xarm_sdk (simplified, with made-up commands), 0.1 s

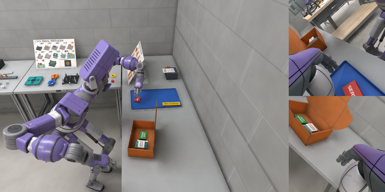R 349 -402 152, 0 0 -100, 87 50 0, 96, tips 15 -12 123, 24 106 124, 6 106 126, -10 40 66. L 318 345 90, 2 -1 -100, -8 100 -1, 82, tips 15 2 124, 24 -95 126, 6 -96 126, -10 -40 66. Base. Camera 700 -898 1093, -20 76 -62, 97 26 0
right.set_servo_cartesian([349.0, -402.1, 152.3, 179.8, 0.0, 119.9])
right.set_gripper_position(850)
right.move_thumb(14.8, -12.0, 123.0)
right.move_index(23.6, 105.9, 124.0)
right.move_middle(6.3, 106.3, 125.5)
right.move_ring(-9.8, 40.2, 66.4)
left.set_servo_cartesian([318.1, 344.8, 90.2, -179.2, 0.9, -175.4])
left.set_gripper_position(726)
left.move_thumb(14.7, 1.6, 124.4)
left.move_index(23.6, -95.1, 125.6)
left.move_middle(6.4, -95.6, 125.5)
left.move_ring(-10.1, -40.1, 65.7)
base.move(0.0, 0.0, 0.0)

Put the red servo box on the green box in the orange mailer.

right.set_servo_cartesian([349.0, -402.3, 152.5, 179.9, 0.1, 119.9])
right.move_thumb(14.8, -12.2, 123.4)
right.move_index(23.7, 105.3, 124.2)
right.move_middle(6.4, 105.9, 125.4)
right.move_ring(-9.5, 40.2, 67.1)
left.set_servo_cartesian([315.9, 351.1, 88.2, -179.8, 0.0, -175.2])
left.set_gripper_position(722)
left.move_thumb(14.4, 0.8, 124.4)
left.move_index(23.6, -95.3, 125.6)
left.move_middle(6.4, -95.7, 125.5)
left.move_ring(-10.1, -40.4, 65.3)
